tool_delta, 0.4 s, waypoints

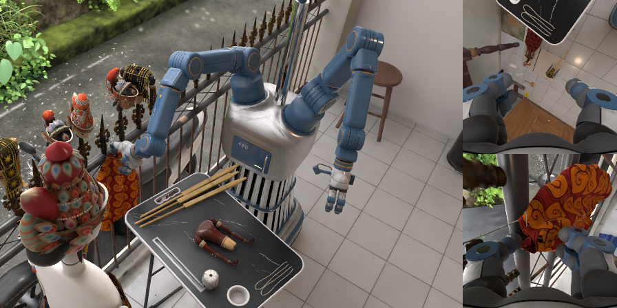R -283 1256 1255, -62 70 35, 58 71 -39, 49, tips 0 -36 116, 15 35 117, -15 35 117. L 457 1109 992, -9 91 -41, 18 42 89, 71, tips 0 48 116, 15 -46 118, -15 -46 118. Camera 2086, 8 68 73, 99 -11 0

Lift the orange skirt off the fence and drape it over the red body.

R501500508500500500487t500507500i500494500m500492500 L500500500500500500501t500500500i500500500m500500500
